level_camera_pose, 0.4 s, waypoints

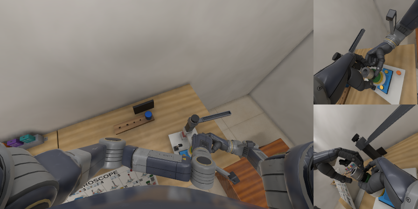R 200 674 147, -89 7 -45, -46 -3 89, 17, tips 21 24 124, 21 67 126, 6 45 63, -10 43 56, -22 41 51. L 192 637 138, 0 100 6, -43 5 -90, 48, tips 15 -15 125, 24 -78 126, 6 -78 125, -10 -40 66, -21 -39 59. Base. Head 0 60. Camera 853, 0 87 49, 100 0 0
R550669287411507455454497589017t500500500i500500500m500500500r500500500l500500500 L548659284500600506457505410048t500500500i500500500m500500500r500500500l500500500 B500500500 E500500

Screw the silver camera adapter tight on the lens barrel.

R550668287411507455454497589001t507531489i499471488 L548659284500600507519507402033t500492500i500509500m500508500
